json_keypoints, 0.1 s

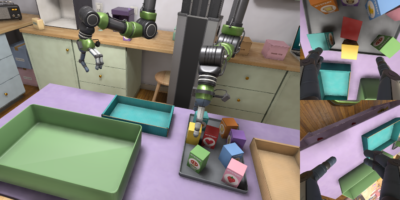R 477 -329 148, 19 42 -89, -4 91 42, 65, tips 0 -42 141, 12 40 142, -12 40 142. L 536 228 114, 0 0 -100, 97 24 0, 126, tips 0 75 145, 12 -74 147, -12 -74 146. Base. Camera 1126 312 577, -74 -36 -57, -47 88 6
{"right": {"points": [453.9, -379.8, 254.8, 478.8, -367.7, 130.6, 475.6, -291.0, 166.2], "thumb": [0.0, -41.7, 140.7], "index": [11.5, 39.9, 141.5], "middle": [-11.5, 40.3, 142.1]}, "left": {"points": [535.8, 228.9, 234.2, 607.0, 245.6, 114.3, 465.0, 211.2, 114.2], "thumb": [0.0, 74.7, 145.3], "index": [11.5, -73.9, 146.7], "middle": [-11.5, -74.2, 146.5]}, "base": [0.0, 0.0, 0.000]}

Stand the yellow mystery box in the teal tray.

{"right": {"points": [453.8, -380.9, 254.3, 478.8, -368.7, 130.2, 475.6, -292.2, 165.8], "thumb": [0.0, -42.0, 141.3], "index": [11.5, 40.3, 141.5], "middle": [-11.5, 40.6, 142.1]}, "left": {"points": [535.9, 227.7, 234.5, 607.1, 244.6, 114.6, 465.1, 210.2, 114.4], "thumb": [0.0, 72.4, 145.3], "index": [11.5, -71.8, 146.8], "middle": [-11.5, -71.6, 146.5]}, "base": [0.0, -0.2, 0.000]}
